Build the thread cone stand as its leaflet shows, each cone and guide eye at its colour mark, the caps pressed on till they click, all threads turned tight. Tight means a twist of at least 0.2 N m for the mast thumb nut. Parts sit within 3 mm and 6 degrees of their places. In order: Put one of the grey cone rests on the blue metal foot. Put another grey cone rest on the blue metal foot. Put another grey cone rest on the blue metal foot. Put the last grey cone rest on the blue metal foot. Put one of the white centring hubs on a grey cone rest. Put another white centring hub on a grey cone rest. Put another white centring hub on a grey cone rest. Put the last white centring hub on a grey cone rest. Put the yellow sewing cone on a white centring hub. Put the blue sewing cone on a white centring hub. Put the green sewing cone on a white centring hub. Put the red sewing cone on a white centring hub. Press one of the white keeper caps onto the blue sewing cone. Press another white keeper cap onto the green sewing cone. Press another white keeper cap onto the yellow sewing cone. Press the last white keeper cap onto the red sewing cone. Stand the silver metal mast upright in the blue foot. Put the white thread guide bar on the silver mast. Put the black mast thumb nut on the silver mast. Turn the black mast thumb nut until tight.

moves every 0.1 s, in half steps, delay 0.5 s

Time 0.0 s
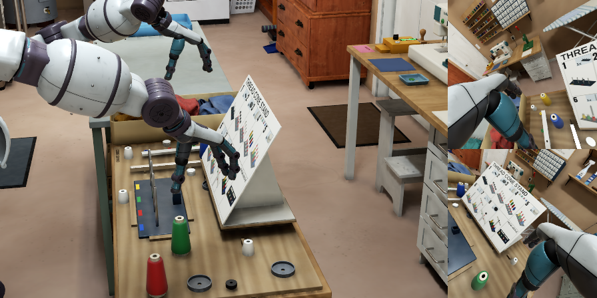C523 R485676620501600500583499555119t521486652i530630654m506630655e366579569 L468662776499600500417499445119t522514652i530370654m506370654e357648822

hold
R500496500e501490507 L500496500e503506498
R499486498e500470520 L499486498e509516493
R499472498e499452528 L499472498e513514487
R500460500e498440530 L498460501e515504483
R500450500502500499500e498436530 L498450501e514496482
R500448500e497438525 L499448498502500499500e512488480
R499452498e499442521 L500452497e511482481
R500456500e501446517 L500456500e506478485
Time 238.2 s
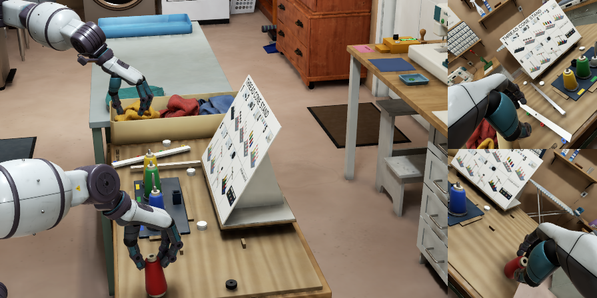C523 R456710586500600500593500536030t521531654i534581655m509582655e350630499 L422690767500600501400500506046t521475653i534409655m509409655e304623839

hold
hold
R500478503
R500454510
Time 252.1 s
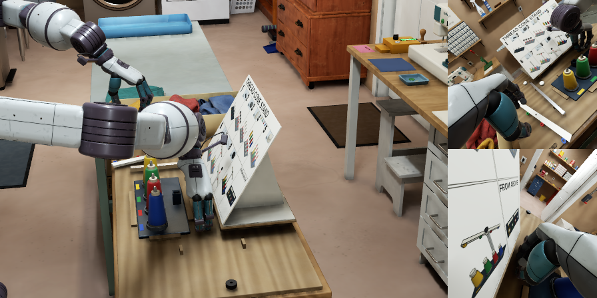C523 R481728658500600500512500401017t521538653i534573654m509577654e437633589 L422690767500600501400500506046t521475653i534409655m509409655e304623839

R466440499500462503500
R459444499500462500500e485454461
R456448499500462500500e482452458
R452450500501462502500
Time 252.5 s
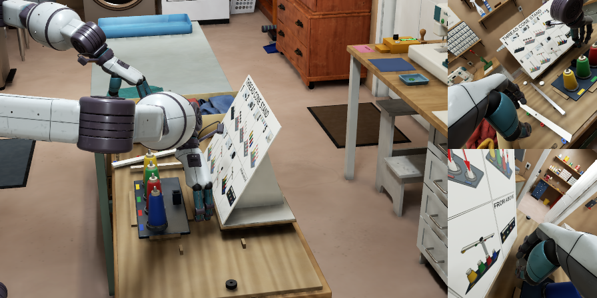C523 R481719658500600500521500402017t521538653i534573654m509577654e437627586 L422690767500600501400500506046t521475653i534409655m509409655e304623839

R450452498501462502500
R446456499501462502500
R446460499500464503500e479466460
R445466497500466503500
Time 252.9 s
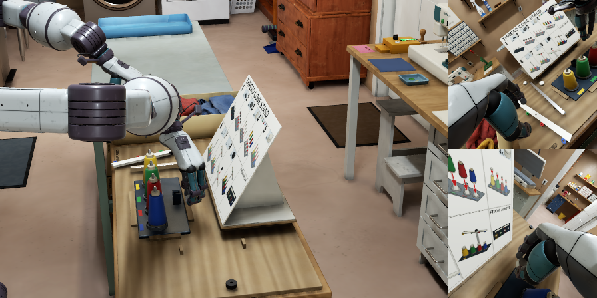C523 R474706658500600500547499412017t521538653i534573654m509577654e434617578 L422690767500600501400500506046t521475653i534409655m509409655e304623839

R449474499500468500500
R462492500501476502500
R480506500501486502500
R494510499
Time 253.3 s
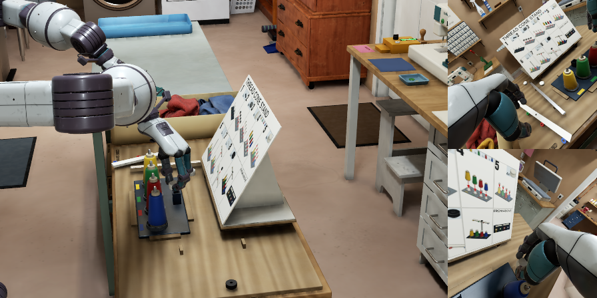C523 R463696658500600500570500429017t522538653i534573654m509577654e430610569 L422690767500600501400500506046t521475653i534409655m509409655e304623839

hold
hold
hold
hold
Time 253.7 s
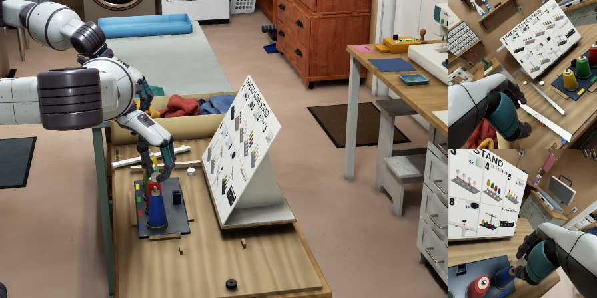C523 R452690658500600500584500446017t521538653i534573654m509577654e426606562 L421690767500600501400500506046t521475653i534409655m509409655e304623839

hold
hold
R500504503
R498508507
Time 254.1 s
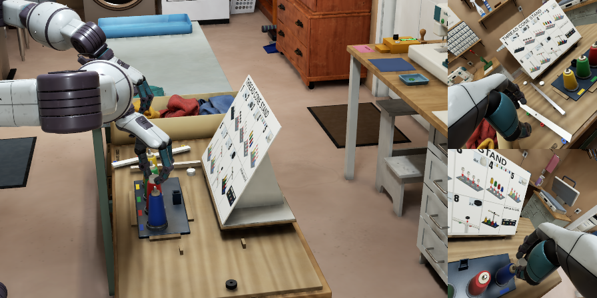C523 R452692658499600500586500448017t522538653i534573654m509577654e426606562 L422690767500600501400500506046t521475653i534409655m509409655e304623839

R497512510t502513497m499492497
R499512506
R500518500
R499524498
R499524498
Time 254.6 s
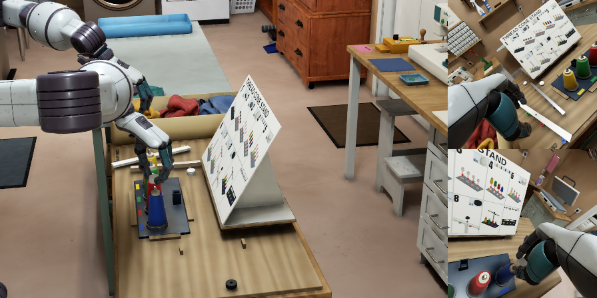C523 R452692658499600500586501448017t521538653i534573654m509577654e426606562 L422690767500600501400500506046t521475653i534409655m509409655e304623839

R500518500
R498514501
hold
R498506501
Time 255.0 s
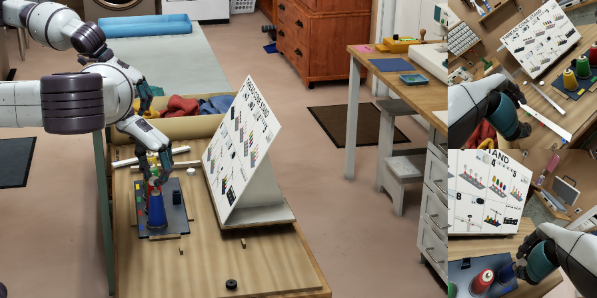C523 R451695659500600500586500448017t522538653i534573654m508577654e427608563 L422690767500600501400500506046t521475653i534409655m509409655e304623839

R498510501
R498510501
R498510501
R498512501
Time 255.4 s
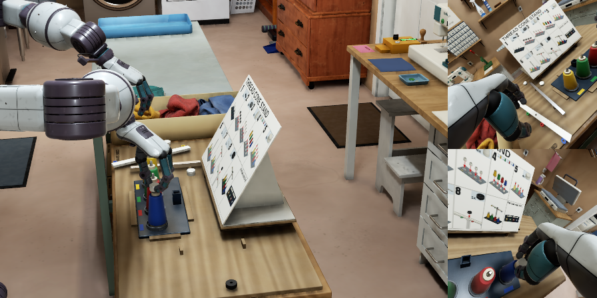C523 R451699659500600500586500448017t522538653i534573654m508577654e428611563 L422690767500600501400500506046t521475653i534409655m509409655e304623839

hold
hold
R498510501
hold
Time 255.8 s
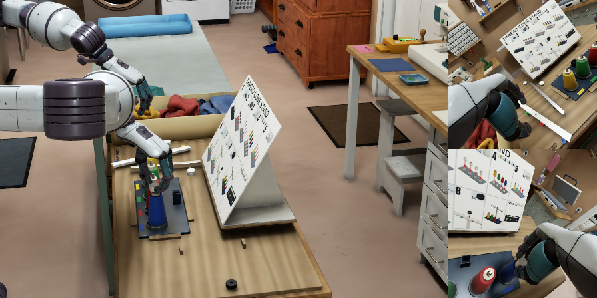C523 R451699659500600500586500448016t522538653i534573654m508577654e428611564 L421690767500600501400500506046t521475653i534409655m509409655e304623839

hold
R498510501
hold
hold
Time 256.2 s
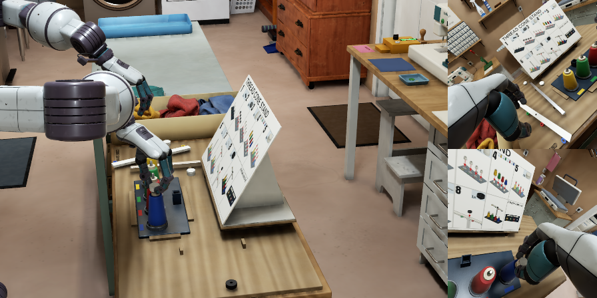C523 R451699659500600500586500448015t522539653i534573654m508576654e428611564 L421690767500600501400500506046t521475653i534409655m509409655e304623839

R501500502500500500500t500506499i499497499m500496499
Rt500499500i500499500m500499500
Ri500501500m500501500
hold
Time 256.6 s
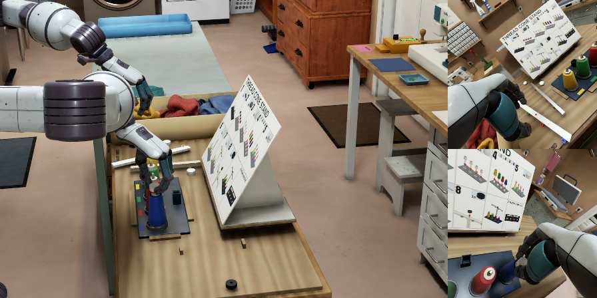C523 R451700659500600500586500448015t522539653i534573654m508576654e428612564 L421690767500600501400500506046t521475653i534409655m509409655e304623839

Rt500500499i500501500m500501500
Rt500499500i500502500m500501500
Rt500495500i500506500m500505500
R500500500t500493500i500510500m501508500
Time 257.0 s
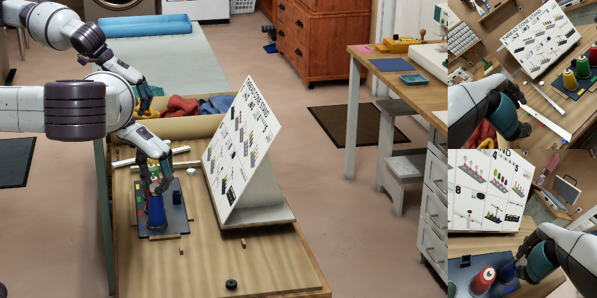C523 R452700659500600500586500448018t522537653i534573654m508577654e428612564 L422690767500600501400500506046t521475653i534409655m509409655e304623839

Rt500496500m501508500
Rm501503500
Rm500499500
Rt499500500
R500494500i499500500
R497480500500498500500
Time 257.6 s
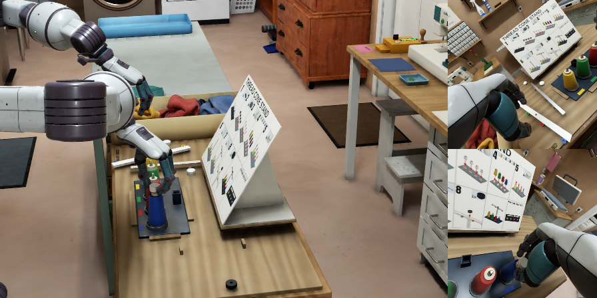C523 R452700659500600500586500448030t522532653i534581654m508584654e428612564 L422690767500600501400500506046t521475653i534409655m509409655e304623839

R496470488500490500500
R497468467500480500500
R497470447500472500500e450480417
R495476432501468502500e435488401
R495482428501466502500e422494391
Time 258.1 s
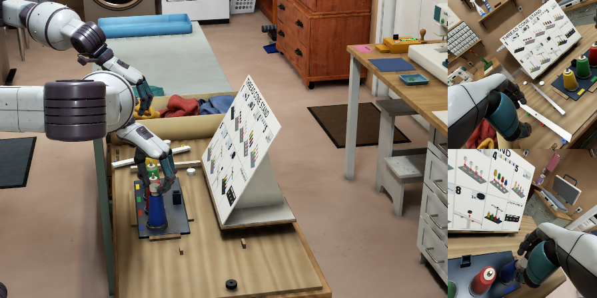C523 R451699659500600500586500448033t521531653i534584654m509585654e428611564 L422690767500600501400500506046t521475653i534409655m509409655e304623839

R495488425500466500500e415504391
R495490425500464500500e405512391
R495490425503464500500e395522394
R497492424503466500500e391528402
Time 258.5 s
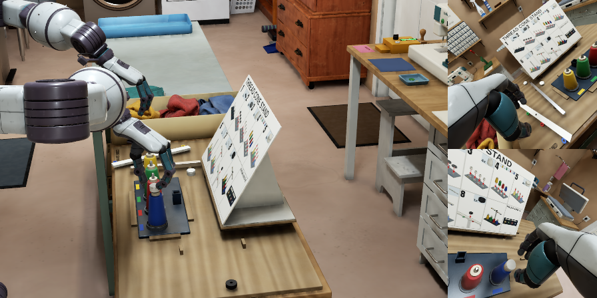C523 R451692651500600499593500463033t521531653i533584654m509585654e422608553 L422690768500600500400500506046t521475653i534409655m509409655e304623839

R495496422502466499500e387532411
R497498424502466499500e385536417
R495498425501466502500
R495504425501466502500
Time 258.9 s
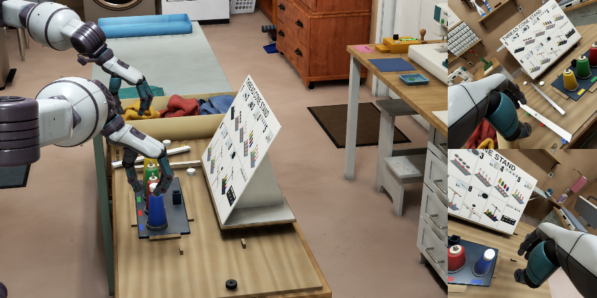C523 R450690635500600499599500488033t521531653i533584654m509585654e404608531 L422690767500600500400500506046t521475653i534409655m509409655e304623839

R496508430502468499500
R498508443502474499500
R499510463500482500500
R500510484501490502500
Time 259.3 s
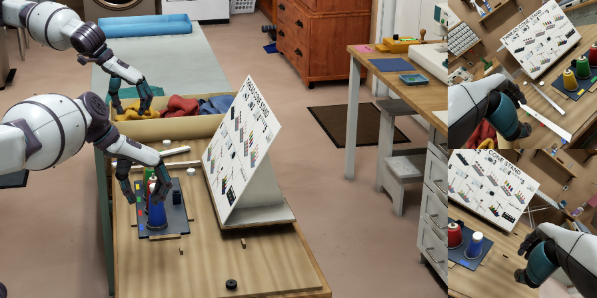C523 R449688619500600499599500513033t521531653i533584654m509585654e381615512 L422689767501600501400500506046t521475653i534409655m509409655e304623839

R502506496
R502500499500500500500
R500500500
hold
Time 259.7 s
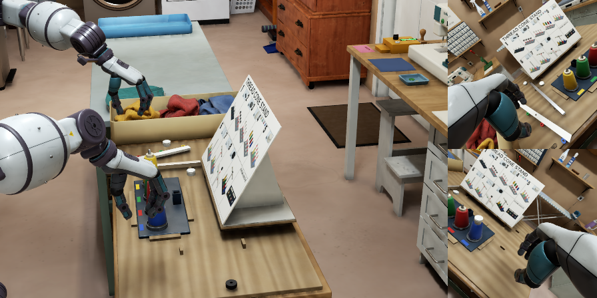C523 R448690606500600500594500534033t521531653i533584654m509585654e360622502 L421690767500600501400500506046t521475653i534409655m509409655e304622839

R500500500
L514504499t500497500i500503500m500503500
L540510496t500495499i500504499m500503499
L571518493t500499500i500502500m500502500
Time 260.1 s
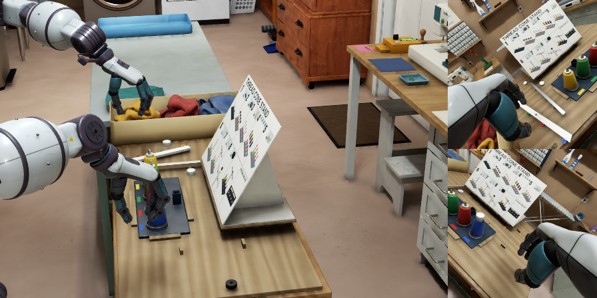C523 R448691605500600500593500537033t521531653i533584654m509585654e357623501 L422690768500600501400500506046t521475653i534409655m509409655e304622839

L591524490498498501500t500498500i500502500m500501500
L603528488t500494499i500504499m500503499
L605530489t500499500i500501500m500501500e607478478
L604530490500498497500i500499500e607482472
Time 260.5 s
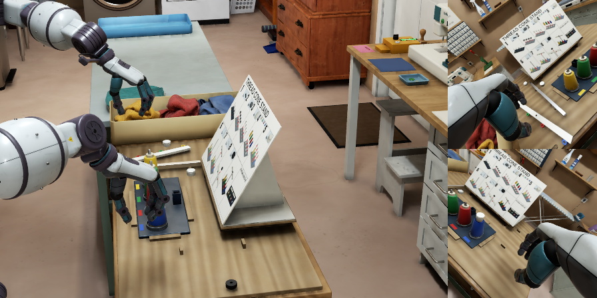C523 R448691605500600500593500537033t521531653i533584654m509585654e357623501 L424690767500600501400500506043t521474653i534410655m509411655e305622839

L602532491e601486470
L602534491m500499500e599490468
L604536490499498498500
L601542490
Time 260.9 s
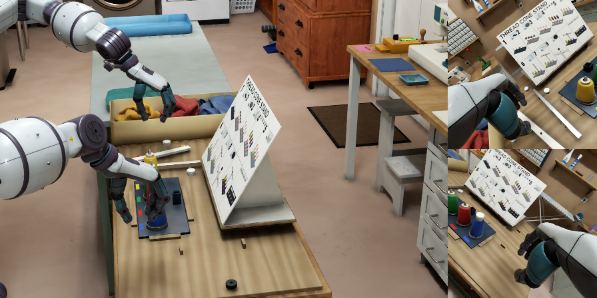C523 R448691605500600500593500537033t521531653i533584654m509585654e357623501 L443696765499600500400499505035t521469653i534415654m509413654e325617837

L597548491e586512458
L591552493500498497500e582518456
L581556493e574526458
L556558494e555530467
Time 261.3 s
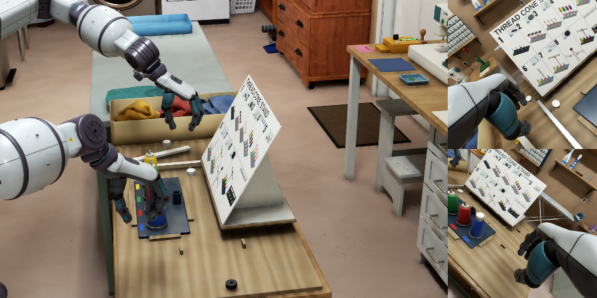C523 R448691605500600500593500537033t521531653i533584654m509585654e357624501 L465703763499600500400499504038t521471653i534413655m509413654e347613831

L532544498
L510532503500498497500
hold
hold
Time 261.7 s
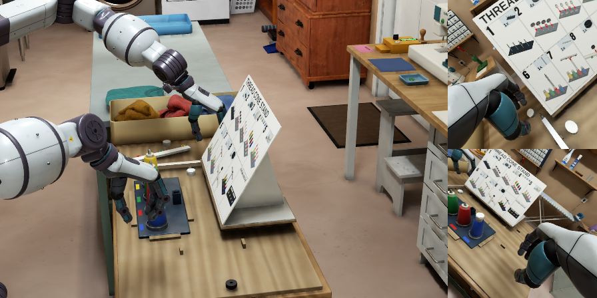C523 R448691605500600500593500537033t521531653i533584654m509585654e357624501 L485713761499600499400499503039t521471653i534412655m509412654e366615821

hold
hold
L500502500
L497512502
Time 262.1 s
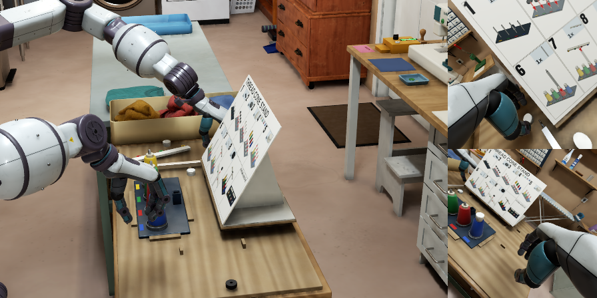C523 R448691605500600500593500537033t521531653i533584654m509585654e357624501 L491722761499600499400499502039t521471653i534412655m509412654e374620816

L495522504502500499500
L497530502
L498532501
L500528500
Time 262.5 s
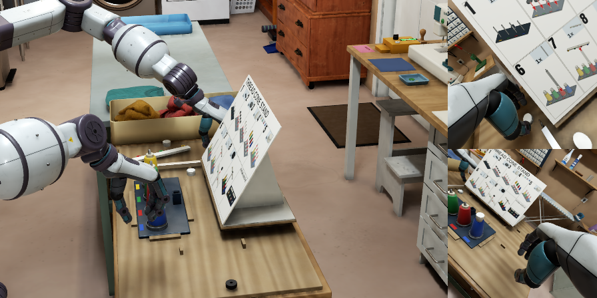C523 R448691605500600500593500537033t521531653i533584654m509585654e357624501 L491722760500600499400500502039t521471653i534412655m509412654e374621817

L500516500
L500508500
L498506501
Lt500501500
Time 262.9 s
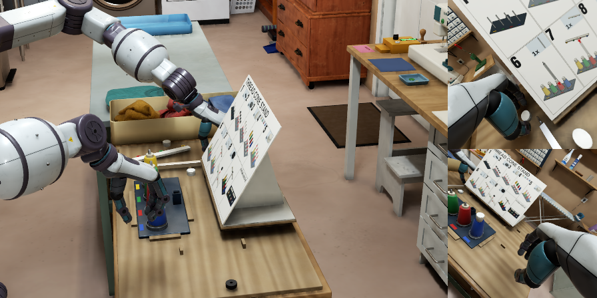C523 R448691605500600500593500537033t521531653i533584654m509585654e357624501 L490726761500600500400500502039t521471653i534412655m509412654e374623817

Lt500499500i500502500m500501500
L500504500t500496500i500505500m500505500
hold
Li500505500m500505500
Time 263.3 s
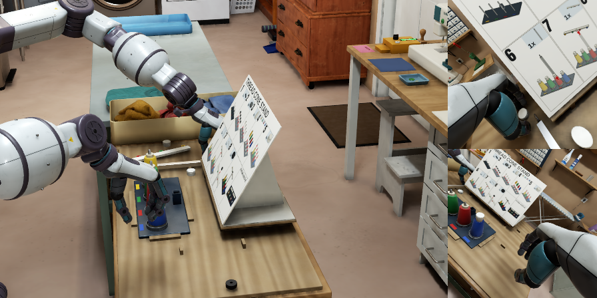C523 R448691605500600500593500537033t521531653i533584654m509585654e357624501 L490729761500600500400500502039t521471653i534412655m509412654e375625816

L501504502500500500500t500495500i500505500m500505500
Li500505500m500505500
Lt500495500i500505500m500505500
Lt500494500i500505500m500505500
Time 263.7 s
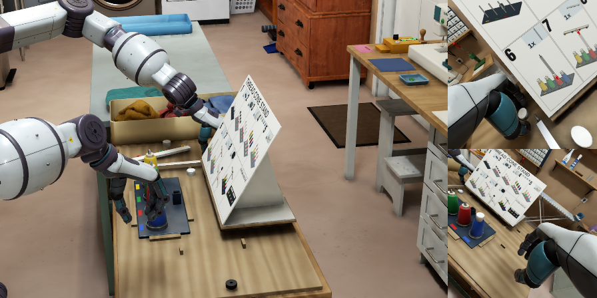C523 R448691605500600500593500537033t521531653i533584654m509585654e357624501 L490729761500600500400500502035t521470653i534415655m509415654e375625816

Lt500493500i500505500m500505500
L501504502t500492499i500505500m500505500
Lt500491499i500506500m500505500
L501504502t501493498i500502499m500501499
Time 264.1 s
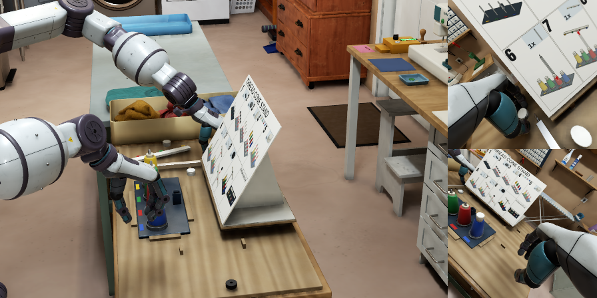C523 R448691605500600500593500537033t521531653i533584654m509585654e357624501 L490729761500600500400500502027t521469654i534421655m509421654e375625816

Lt501488497i499503498m500503498
Lt502483495i498505497m500505497
L500502500t502482495i498507497m500506497
Lt501484496
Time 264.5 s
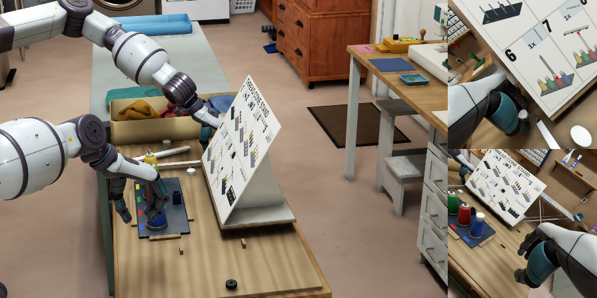C523 R448691605500600500593500537033t521531653i533584654m509585654e357624501 L490729761500600500400500502020t521466654i534426655m509426655e375625816

Lm499507497
L500504500
Li499508498
hold
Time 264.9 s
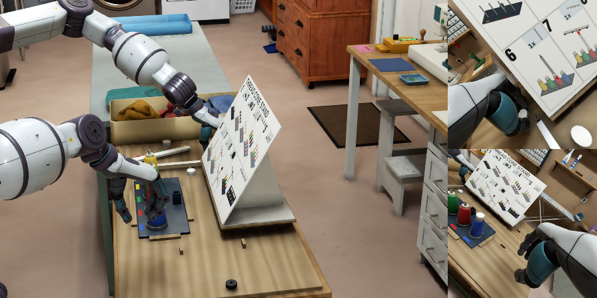C523 R448691605500600500593500537033t521531653i533584654m509585654e357624501 L490729761500600500400500502018t521464653i534426654m509426654e375625816

hold
L501494502
L501486502
L498472501
L490462503
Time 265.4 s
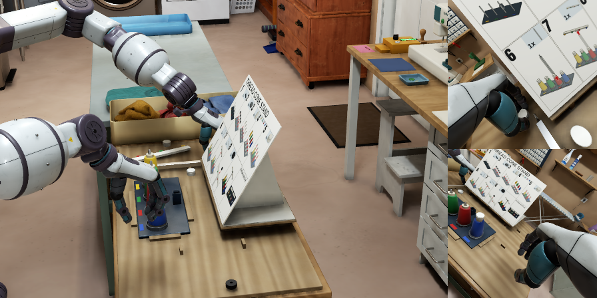C523 R448691605500600500593500537033t521531653i533584654m509585654e357624501 L490729761500600500400500502018t521464653i534426654m509426654e375625816

L466448511
L441438516e440466537
L422434500e431464539
Re500500500 L414436478e437472534
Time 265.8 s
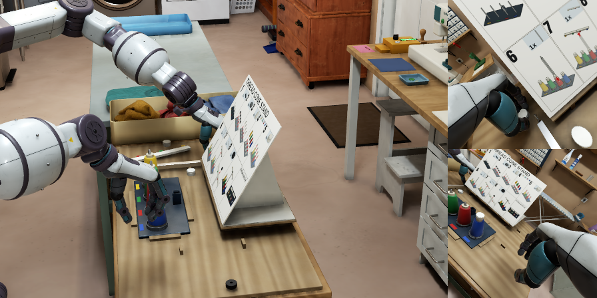C523 R448691605500600500593500537033t521531653i533584654m509585654e357624501 L490728761500600500400500502017t521464653i534426655m509426654e374625817

L417444453e454482523
Re500506500 L423454433e471486512
L436452418e493478501
L444456412
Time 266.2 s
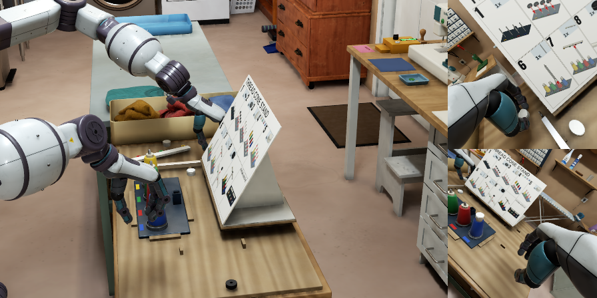C523 R448691605500600500593500537033t521531653i533584654m509585654e357624501 L483718763500600500400500502017t521464653i534426655m509426654e367620822

L446472405
L452472400e540482479
L459472395e552476469
L463474394e560480463
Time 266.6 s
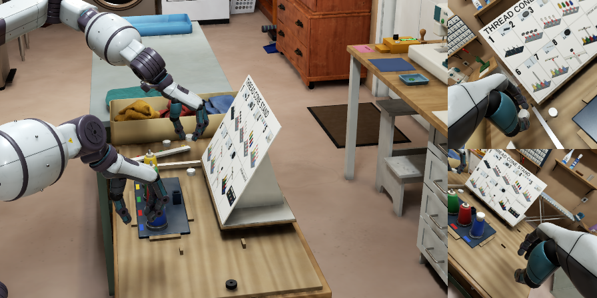C523 R447691605500600500593500537033t521531653i533584654m509585654e357625501 L466706755501600500400501502017t521464653i534426655m509426654e356616827

L469476392e568480454
L469484392e575482447
L476488394e577484442
L481494404e571490442
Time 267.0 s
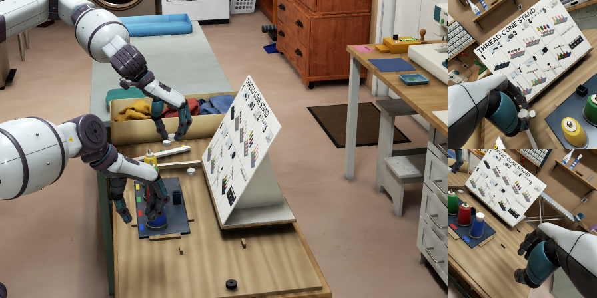C523 R448691605500600500593500537033t521531653i533584654m509585654e357624501 L455698735501600500400501502017t521464653i534426655m509426654e360612825

L487504434e551496455
L493510468i498509497e525504480
hold
hold
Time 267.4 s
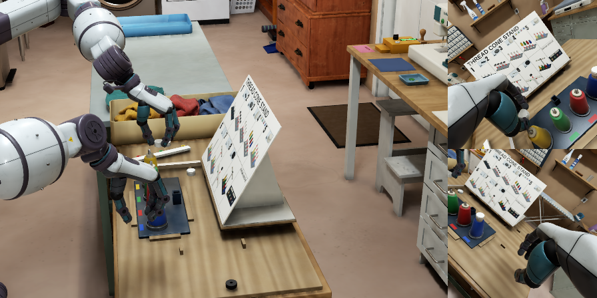C523 R448691605500600500593500537033t521531653i533584654m509585654e357624501 L447693713501600500400501502017t521464653i534426655m509426654e374608815

hold
hold
hold
hold
